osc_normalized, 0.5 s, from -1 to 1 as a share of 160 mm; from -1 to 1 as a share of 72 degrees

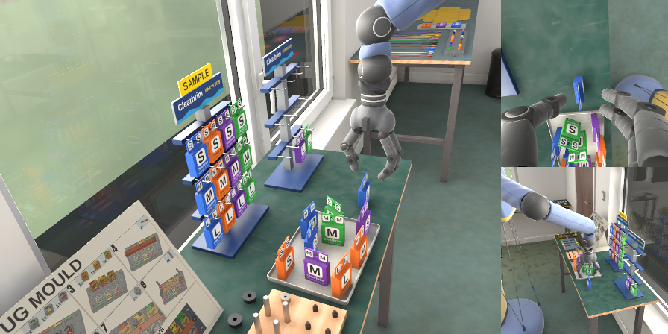R 674 -391 115, -2 10 -100, -100 1 2, 59, tips 0 -42 177, 15 40 178, -15 39 178. Base. Camera 324 494 692, 57 -65 -50, -80 -59 -13

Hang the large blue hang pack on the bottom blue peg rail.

[-0.235, -0.032, -0.044, 0.249, -0.215, -0.286, 0.11, 0.000, 0.000, 0.000, 0.000, 0.000, 0.000, 0.000, 0.000, 0.000, 0.000, 0.000, 0.001]
